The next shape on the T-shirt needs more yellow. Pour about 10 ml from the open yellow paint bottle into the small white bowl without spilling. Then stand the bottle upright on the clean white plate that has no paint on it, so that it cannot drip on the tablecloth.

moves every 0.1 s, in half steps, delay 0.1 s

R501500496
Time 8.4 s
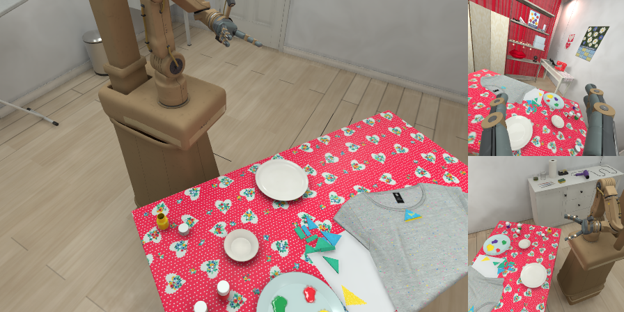C547 R507600455559507419426465443106t500437622i510562623m490562623e444567466

R501504496
R501516496e500516500
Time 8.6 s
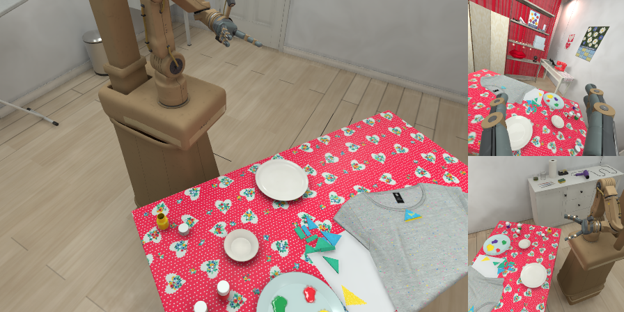C547 R507600455559507419426465443106t500437622i510562623m490562623e444567466

R501530498e500532500
R501540498e502540501
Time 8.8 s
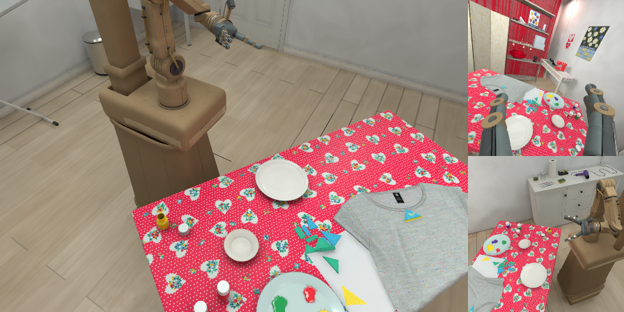C547 R507602455559507419426465443106t500437622i510562623m490562623e444568467

R501550496e505540505
R501550496e505540505
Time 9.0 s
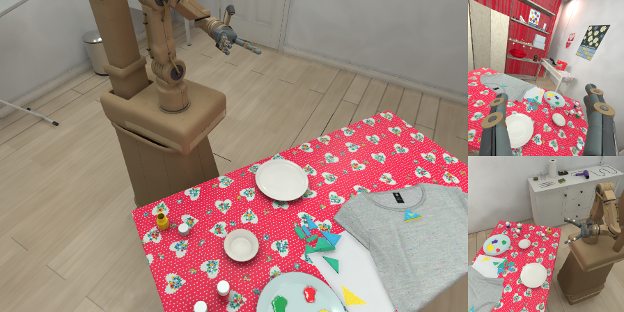C547 R507607455559507420426465443106t500437622i510562623m490562623e444572467

R501542496e501540502
R501538496e500540500
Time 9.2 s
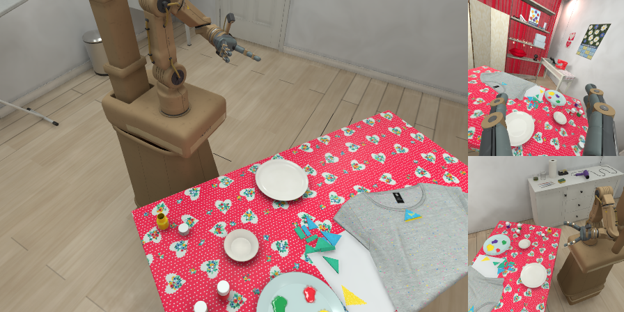C547 R507613455559507419426465443106t500437622i510562623m490562623e445577467

R501538496e498540499
R501540496e500540500
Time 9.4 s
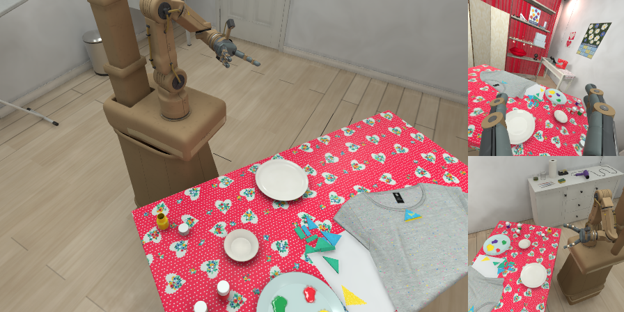C547 R507617455559507419426465443106t500437622i510562623m490562623e444581467

R501540498e500540500
R501542498e500540500
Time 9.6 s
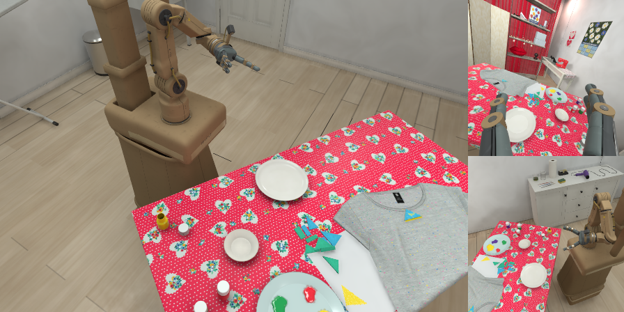C547 R507622455559507419426465443106t500437622i510562623m490562623e444586467

R501540496e500540500
R501532496e497540495
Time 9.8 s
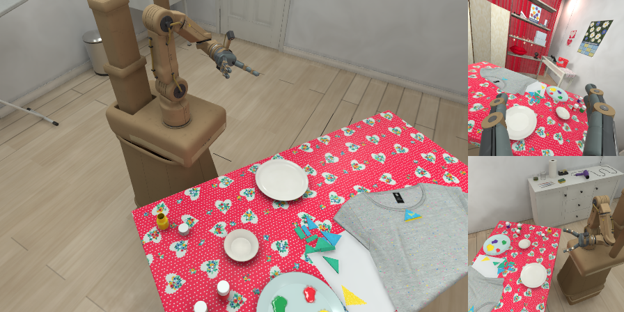C547 R507626455559507420426465443106t500437622i510562623m490562623e444591467

R501518496e493532494
hold
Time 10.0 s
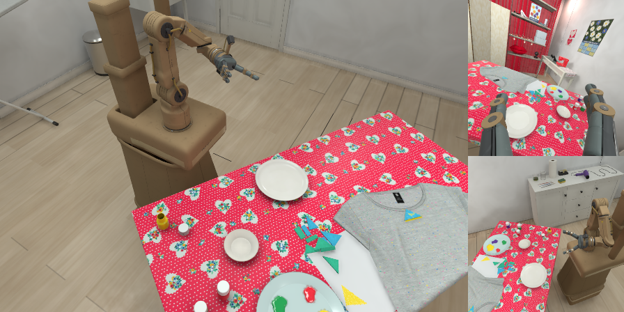C547 R507629455559507419426465443106t500437622i510562623m490562623e444595467

hold
R501502498
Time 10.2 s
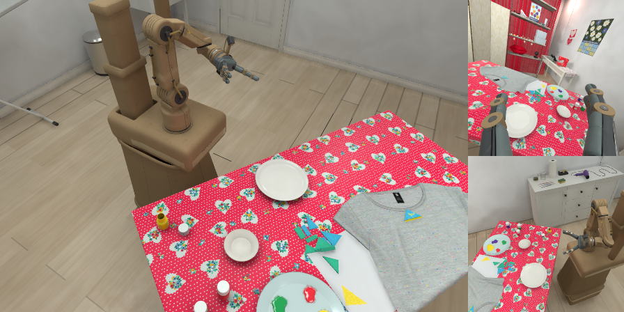C547 R507629455559507419426465443106t500437622i510562623m490562623e443597466

hold
hold
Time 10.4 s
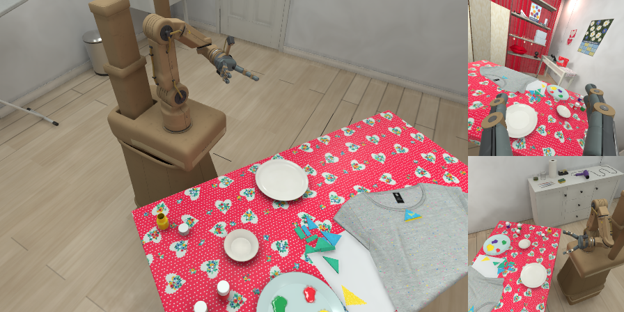C547 R507630455559507419426465443106t500437622i510562623m490562623e444597466

R514510496503500505500t500505500i500495500m500495500
R529522494505498510500t500510500i500490500m500490500
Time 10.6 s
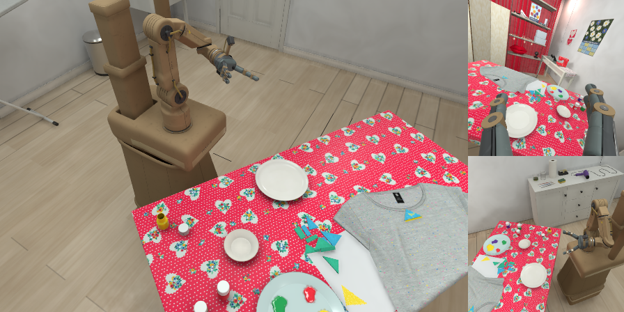C547 R507630455559507420426465443106t500437622i510562623m490562623e444597466

R546534490508496517500t500511500i500489500m500489500
R561544484510494522500t500510499i500490499m500490499
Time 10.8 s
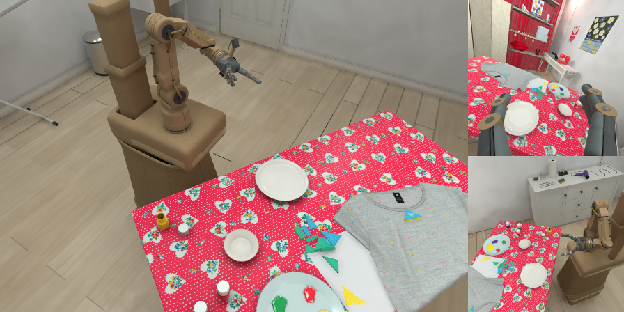C547 R511633454559512420428463441097t500444623i510555624m490555624e445597468

R572556475513494527500t500508499i500490499m500490499
R574564465516494532500t500506500i500491500m500491500
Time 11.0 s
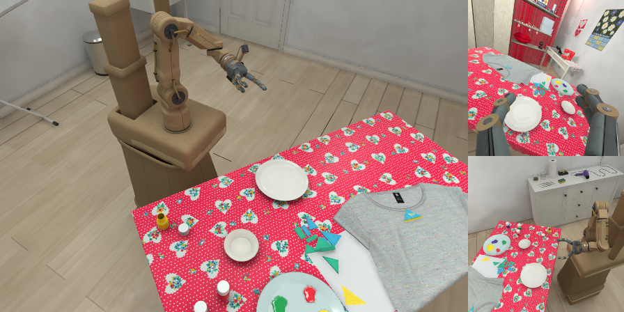C547 R519638452559520422433459439084t500450622i510549623m490549623e448597470

R571566454516492532500t500505500i500495500m500495500
R566566444516490532500i500499500m500499500
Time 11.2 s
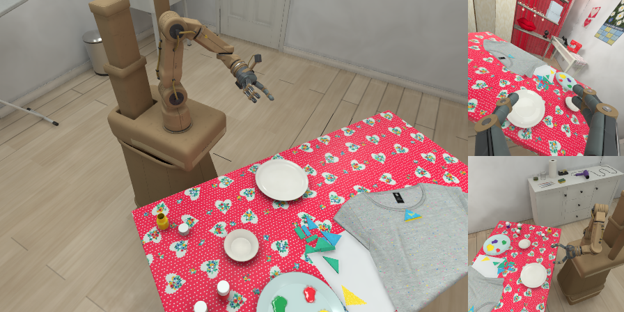C547 R527646448557532424439455435076t500453622i510543623m490543623e453597472

R554566434517490534500t500503501i500493500m500493500
R542564425517492534500t500498500i500498500m500498500
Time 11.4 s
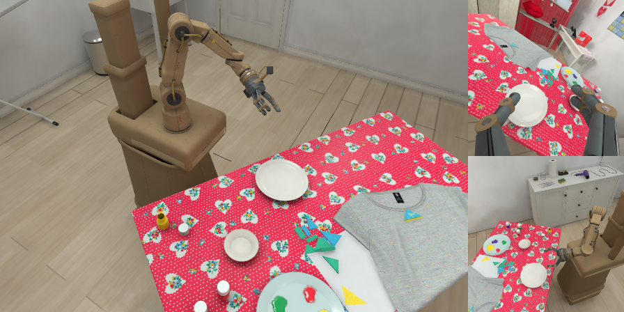C547 R534654441554544428447452431073t500455622i510543623m490543623e459598472

R528562416515492534500t500503500
R515560411515492534500t500511500i500494500m500494500
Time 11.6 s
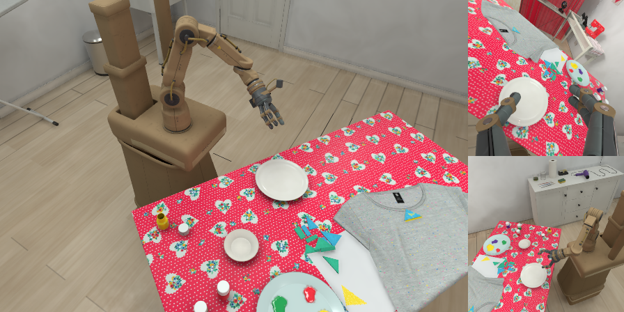C547 R538661433549555432455450426070t500455623i510539623m490539623e464600470

R499558408515492534500t500503500i500501500m500501500
R485556406515492534500
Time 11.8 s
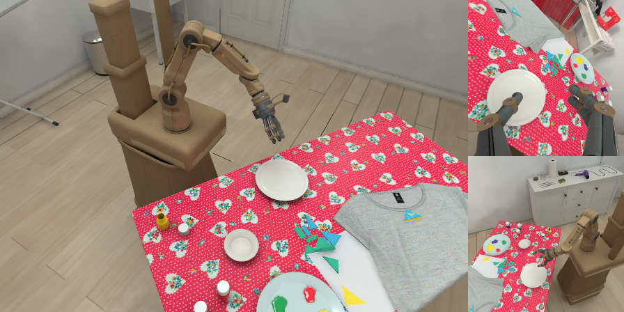C547 R538668423543565438464449422062t500461623i510538623m490538623e469601466

R472552409516492532500
R459548411514494531500
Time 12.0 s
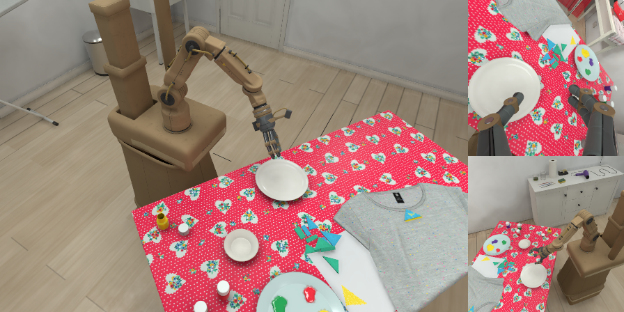C547 R536674413536574443472450418066t500459623i510539623m490539623e472604461

R448544414513494533500
R438542418513494533500
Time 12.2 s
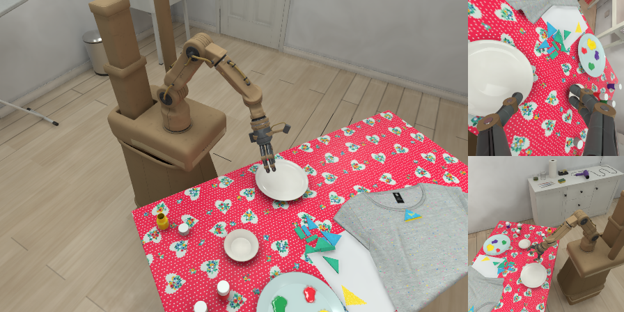C547 R531680404528581448480452414067t500459623i510540623m490540623e474606455

R430538424514494531500
R422534430514494531500
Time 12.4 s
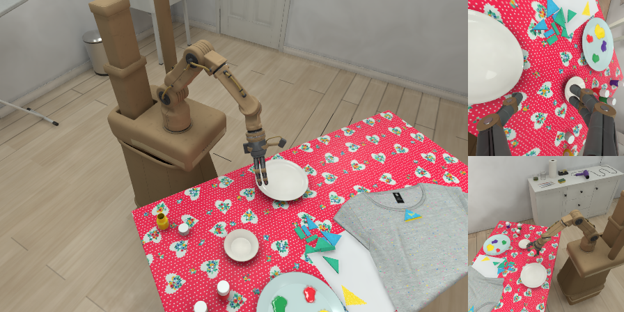C547 R523684395519587454488456411067t500459623i510540623m490540623e475608450

R414532436512494531500
R410530443512494531500
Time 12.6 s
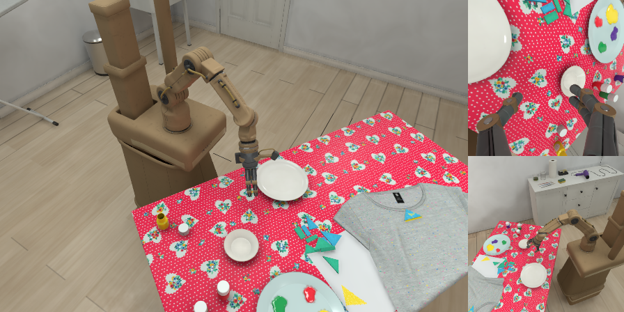C547 R514688388511591459495460409067t500459623i510540623m490540623e474611444

R407526448513494533500
R403524454513496533500
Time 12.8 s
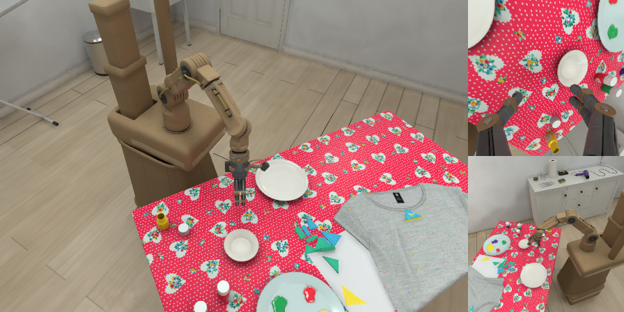C547 R504691383501593464502464407067t500459623i510540623m490540623e473613439

R399520461513494535500
R397516468513494535500
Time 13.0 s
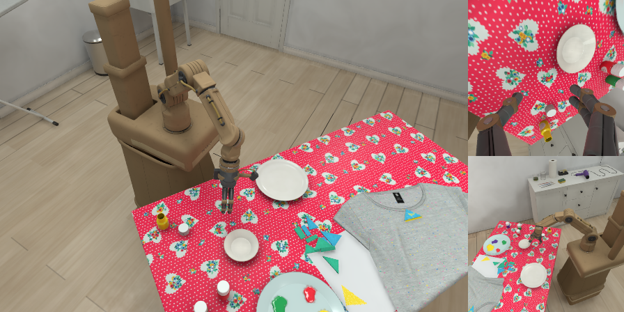C547 R493694378491595470507470405067t500459623i510540623m490540623e471615435

R399514475515494535500
R403510483515494535500
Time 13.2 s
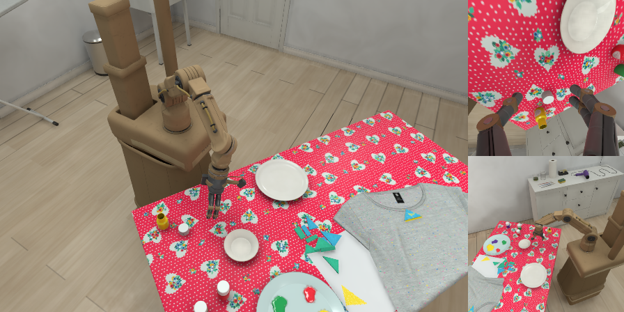C547 R481696375479595475513477404067t500459623i510540623m490540623e469617431

R409506491515494535500
R420502496513494535500
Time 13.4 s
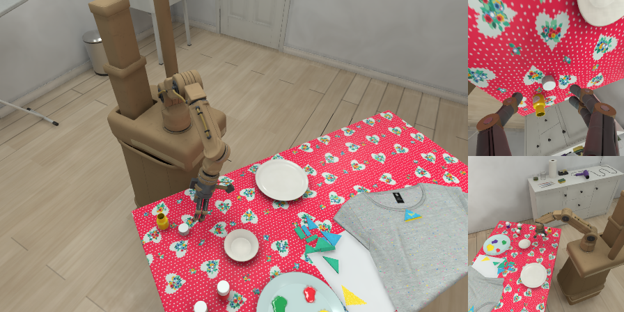C547 R470697374468593480518485403067t500459623i510540623m490540623e467619428

R437500501512496531500
R453498503510496524500
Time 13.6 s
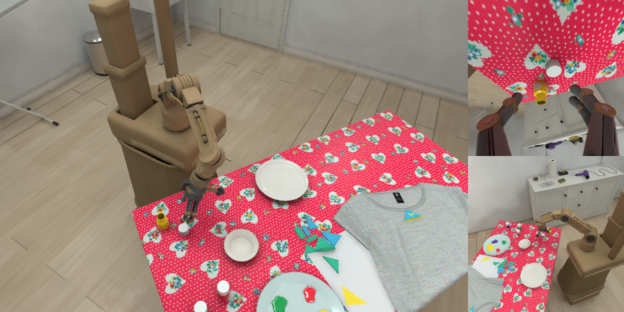C547 R462697374458589483522492403067t500459623i510540623m490540623e466621426

R467498505508496517500
R480498505505498512500
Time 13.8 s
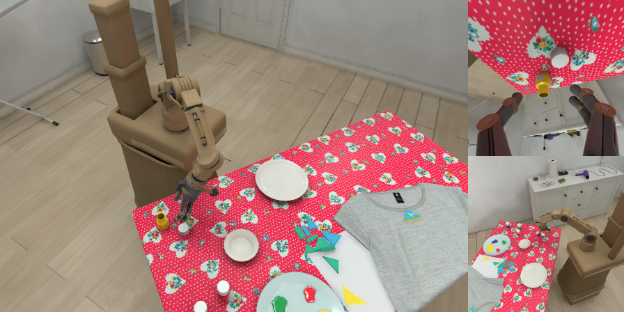C547 R457696375452586486523497403067t500459623i510540623m490540623e466622425

R491500502502500507500
R498500499
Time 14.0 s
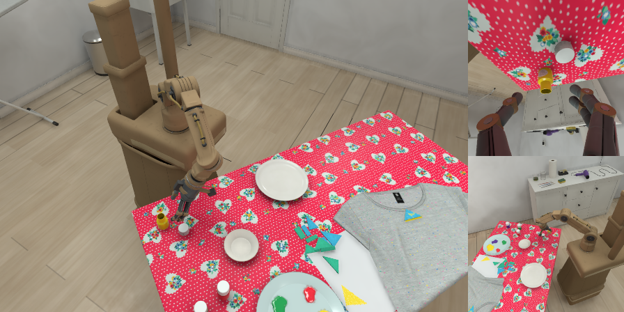C547 R456696375449585487524500403067t500459623i510540623m490540623e465622425

hold
hold
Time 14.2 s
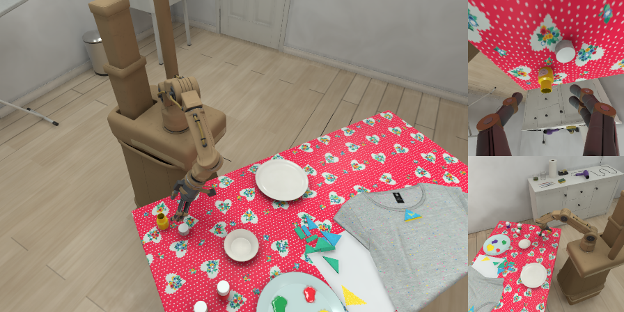C547 R455696375448585487524500403067t500459623i510540623m490540623e466623425

R494510498t500502500i500497500m500497500
R488520497t500504500i500495500m500495500
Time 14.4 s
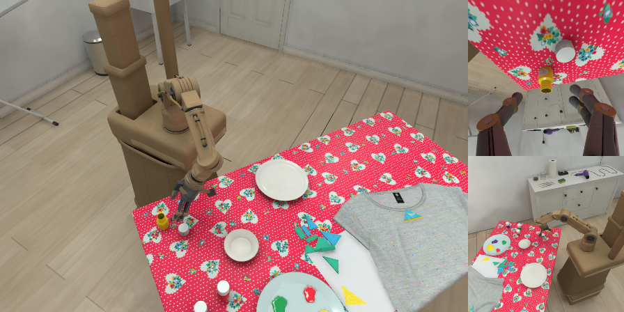C547 R455696375448585487524500403067t500459623i510540623m490540623e466623425

R481530494i500495500m500495500
R477538493i500495500m500495500
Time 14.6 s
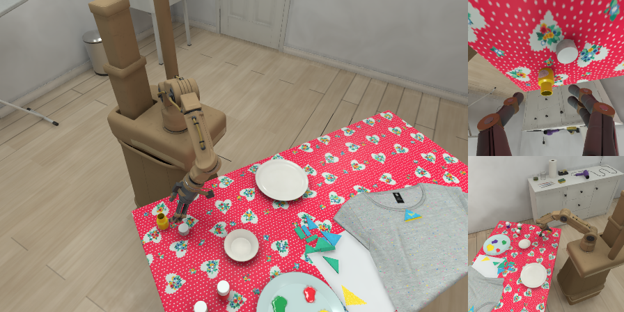C547 R454699375448585487524500403062t500461623i510537623m490537623e465623424

R473544492t500502500i500495500m500495500
R469548491i500495500m500495500
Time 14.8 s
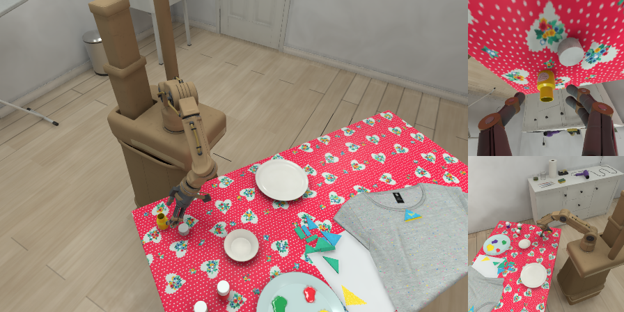C547 R451704374448585487524500403058t500462623i510535623m490535623e464625423

R473544492t500502500i500495500m500495500
R481534494t500504500i500495500m500495500
